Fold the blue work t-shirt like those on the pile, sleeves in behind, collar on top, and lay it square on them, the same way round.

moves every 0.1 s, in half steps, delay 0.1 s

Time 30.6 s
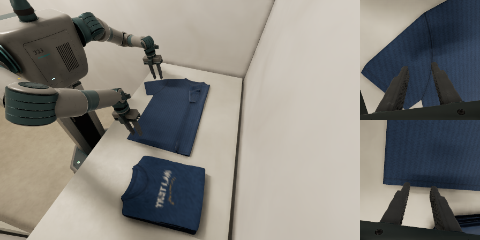C550 R449692387521598494594478473040e409577327 L468691516519598495594480472044e397646578

R451514513504500514500 L426514515506500520500e478496507
R456520513504500514500 L431522515505500518500
R460524512503500512500 L438528515504500517500
R464526512502500511500 L444532513504500514500
R469526508503500508500 L453532512503500512500
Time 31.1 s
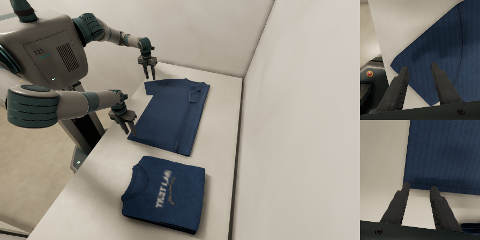C550 R440696390511599497595489472040e410579327 L453695519506600498596494471044e391645579

R476522507502500506500 L462526508504500509500
R483514504 L474518505
hold
R496502501
hold
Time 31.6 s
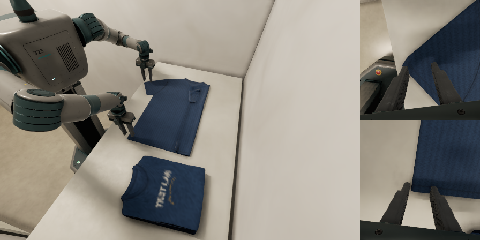C550 R436700391508600498596492472040e410583327 L448700521501600500596499471044e387644579

hold
R497502499 L497502499
R497508499 L497506499
R496514498 L496512501
R498518497 L497516502
R498520497 L497520502
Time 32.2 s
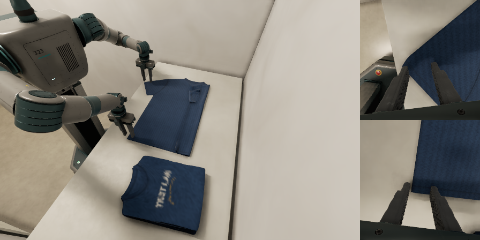C550 R436702391507600498596492472040e410584327 L447701521501600500596500471044e386645579

R499522498 L498520501
R499522498 L497520499
R499520498 L497520499
R499516498 L497516499
R497514499 L496512501
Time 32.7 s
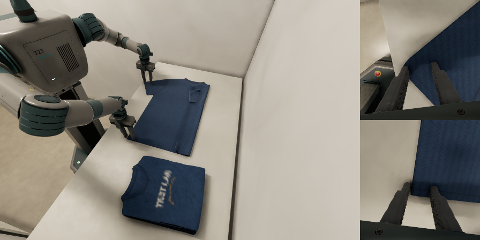C550 R436706391507600498596492472040e411588327 L447706521500600500596500471044e385646578

L496508501500500500500
L498504501
R499506498 L502502499
R502506499500500500495 L503502498500500500492
R505506497 L506502498e508508494
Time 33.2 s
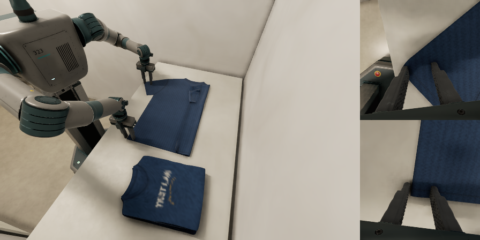C550 R436707391507600498596493472040e411589327 L447707521500600500596500471044e385646578

R509506496500500500494 L508502497500500500495e508508494
R511506495 L509502496
R511504495499500498492 L509502496500500500493
R511504495 L509502496
R508504494501500497495 L508502497500500500493
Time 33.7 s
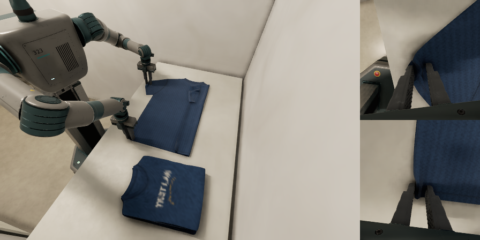C550 R438707390506600498596493472021e411589328 L449707521500600500596500471024e387647578

R507504496 L508502497
R507504496500500500494 L508502497501500497494
R507504496 L508502497
R505506497500500500497 L508502497500500500496
R505506497e502500503 L506502498500500500500
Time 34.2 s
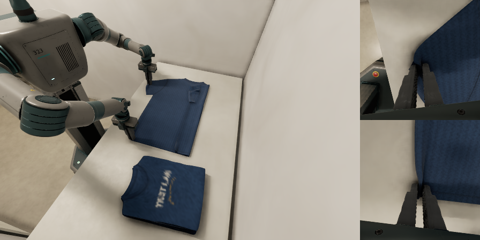C550 R440707390507600498596493472007e411589328 L451707520501600500596499471006e388647577

L504502499500500500503
L502502499
L502502499500500500495
hold
hold
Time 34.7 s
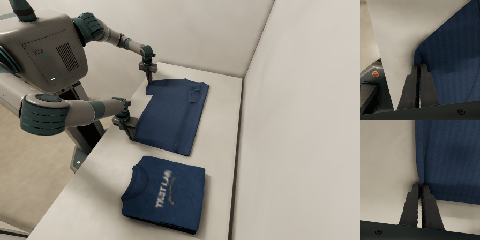C550 R440707390507600498596492472007e411588328 L452707520500600500596500471004e390647577

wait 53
R501502497 L502492499
R501496497501500502500 L505484497
R502492496502500503500 L509474496501500502500
R502486496 L513466494
R503482498501502504500 L516462495e548474511
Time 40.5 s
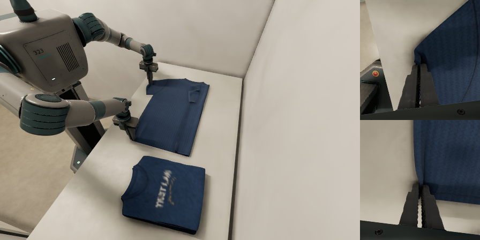C550 R441707389506600499596494472007e411588328 L453705519499600500596501471004e392647578

R503480498501502504495 L517460493501500502500e557458517
R506480498501500504500 L522458493501500504500e564454517
R509478496501500504500 L528456491501500504500e565468507
R511478495502500506500 L533454488501500504500e563490494
R513478494 L536454488501500504500e564492491
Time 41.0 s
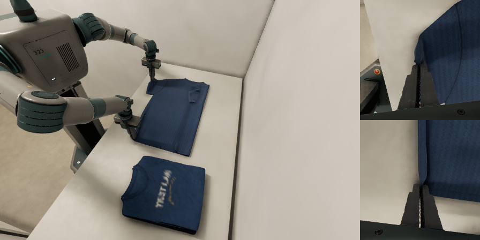C550 R443703389503600499596497472004e411585328 L458696518497600501596503471004e403640580

R514476493503500505500 L542452487502500506500e574486489
R517476493502500506500 L548450485502500506500
R522474493503500508500 L557446481503500508500
R526474492503500508500 L565442479503500508500
R531472489503500508500 L576442476503500508500
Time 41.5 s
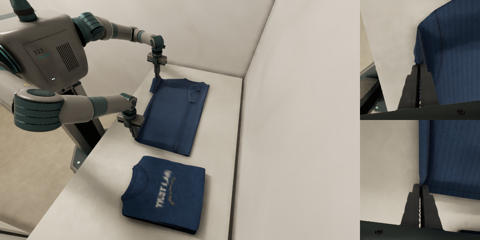C550 R447698388498600501596502472004e410583327 L469686515492600502596508471004e419636578

R534474490503500508500 L582442475503500508500
R536476488503500508500 L587448471501500509500
R536480488502500506500 L587456471501500509500
R529486490501500504500 L569470478502500506500
R519492492 L551482486501500504500
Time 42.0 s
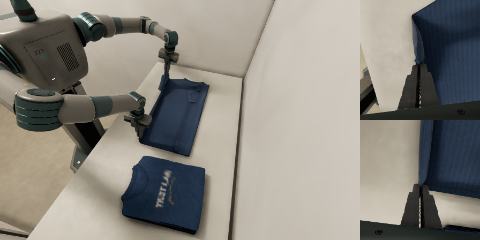C550 R455693385492600503596508472004e411583328 L487676509485599505595516471004e443617574

R511496495501500502500 L532492491e539442483
R508498497 L526496492499500503500e531474482
R509498496501500502500 L526498495
R511498495 L529496493501500502500
R517502493501500502500 L543504489502500503500e526596456
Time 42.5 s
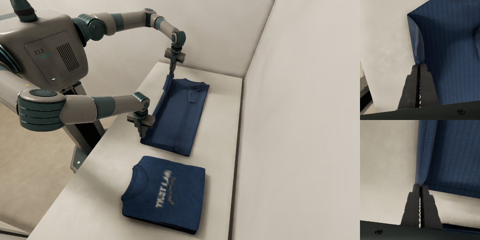C550 R458692384491600503596510472004e411584329 L495674507483598505594518472004e453605570

R523504492499500503500 L559508480502500506500e541616432
R529506490 L573516476503500508500
R534508490499500503500 L581522473504500509500
R533510488501500502500 L579526471506500508500
R531512489501502502500 L578528473506500508500e557544409
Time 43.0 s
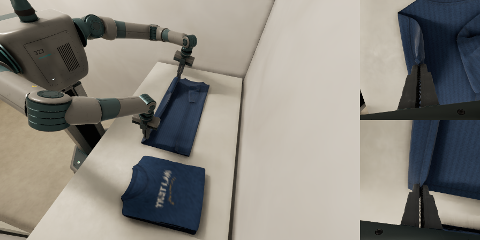C550 R464694383489599503595512472004e413587331 L509678503477597506593524472004e460623558

R527512490 L570528475504502507500e555526416
R523512492 L565530479503502505500e549514425
R522512493 L557532481502502503500e543512431
R518514495 L554532484502500503500
R516514495501500497500 L548532485
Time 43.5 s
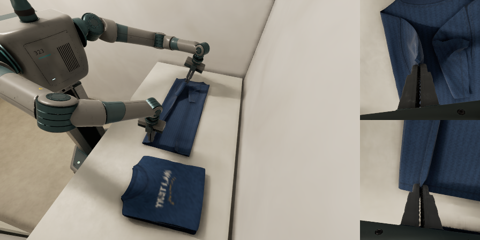C550 R470697381488599504595513471004e415591334 L523684498471595508591530472004e471630541

R514514493499500496500 L542534487502500503500
R513514494 L537534487e529496450
R511514495498500497500 L531534489e529486457
R509514496498500497500 L529530493503500501500e527480461
R506514498499500496500 L524530493e525484462
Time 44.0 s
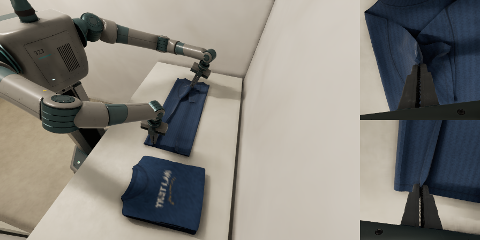C550 R473700379490599503595511471004e415594336 L532692495469595509590533473004e477630530

R503514498499500496500 L522528493501500502500e521490460
R503512498 L517524493e519492463
R502508496 L511516495e515494471
hold
hold
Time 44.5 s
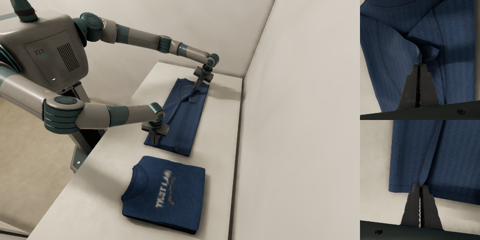C550 R475703379492600503595509472004e416596336 L537698494468594510590534473004e481627524

hold
hold
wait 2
R498500501499500496510 L497498499500500500510
R498504501497500492520 L497498499500500500517
R500506500498500489500
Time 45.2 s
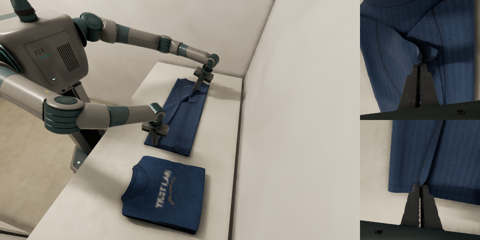C550 R475703379492600503596508472004e416596336 L537698494468594510590534473007e481627524

R499506498498500489500 L499498498500500500510
R501504497499500491500
R502502496497500492500 L499498498500500500510
R511502495 L503496498501500497500
R520500494 L508494497
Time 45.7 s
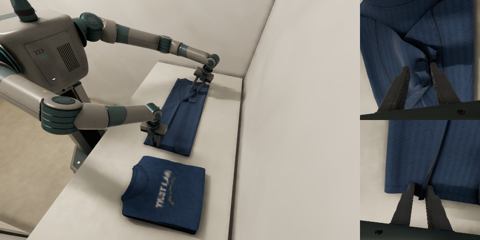C550 R475705379499600501596501472024e415595335 L537698494468594510590534473041e481627523

R532500491 L512494497499500496500
R538498489 L514492496
R541498485 L516492495498500497500
R539498486 L517490496499500496500
R537498487 L516488499497500492500
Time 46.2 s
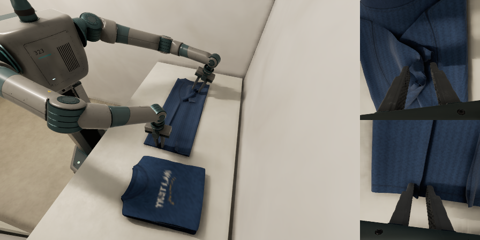C550 R482705377500600500596500472024e417598338 L540697493469595509591532473041e482626521

R537496487 L514482500496500486500
R533494488 L516476502495500482500
R526490492 L515470504495500482500
R521484498 L513466506495500482500
R517474501 L513462508494500480500
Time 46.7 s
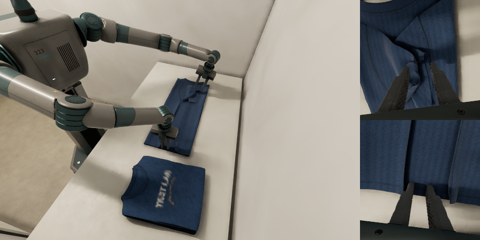C550 R490705374500600500596500472024e419601343 L544694493478597507593523472041e481625525

R513460501499500498500 L511460509493500478500
R509446503 L510458512493500478500
R507434507e507458510 L510454515492500477500
R506430506e506458508 L508454516493500478500
R502446503 L503464512495500484500
